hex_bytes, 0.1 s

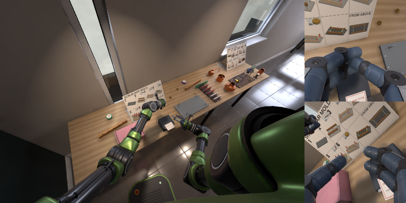R 185 817 479, -55 37 75, 73 65 21, 24, tips 0 -21 145, 12 20 147, -12 20 147. L 60 765 583, 5 77 64, 96 -22 18, 0, tips 0 -2 141, 12 0 143, -12 2 143. Base. Camera 1056, 0 79 62, 100 0 0

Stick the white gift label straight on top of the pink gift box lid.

800800800800800800CF1800800800800800800800800800800800800800800800FFF8008008008008008008008008007768D677D
